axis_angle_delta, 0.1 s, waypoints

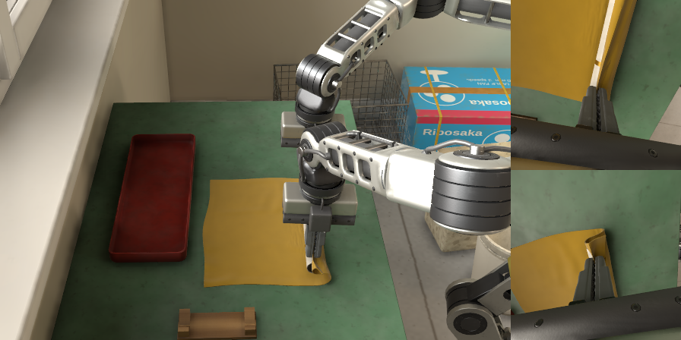R 521 -39 827, 4 1 -100, -99 -16 -4, 2. L 489 159 827, 4 1 -100, -99 -16 -4, 2. Base. Camera 440 992 1631, 14 -78 -61, -99 -17 0

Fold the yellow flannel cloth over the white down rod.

right position: 2.1 0.1 -0.6; rotation: 0.20 -0.98 0.02 2.9
left position: 2.1 0.3 -0.6; rotation: 0.18 -0.98 0.02 3.0; gripper: 0.2
